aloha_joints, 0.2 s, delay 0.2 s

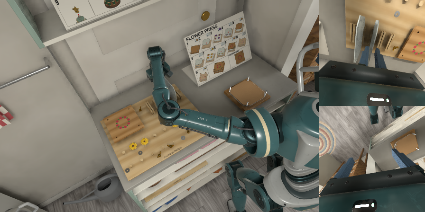R joints 155 51 -110 117 -41 102 -117, 287 -205 321, 0 0 -100, 0 100 0, 110. L joints 109 67 -98 71 -86 101 -156, 476 510 162, 0 0 -100, -36 93 0, 18. Torso joints 342. Base. Camera -301 538 980, 62 0 -79, -15 -98 -12
[1.901, 1.176, -1.705, 1.235, -1.505, 1.769, -2.719, 0.16, 2.707, 0.894, -1.927, 2.036, -0.715, 1.778, -2.036, 1.00, 0.342, 0.000, 0.000, 0.000]

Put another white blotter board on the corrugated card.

[1.885, 1.183, -1.707, 1.243, -1.505, 1.749, -2.718, 0.16, 2.707, 0.894, -1.928, 2.036, -0.715, 1.778, -2.036, 1.00, 0.342, 0.000, 0.000, 0.000]
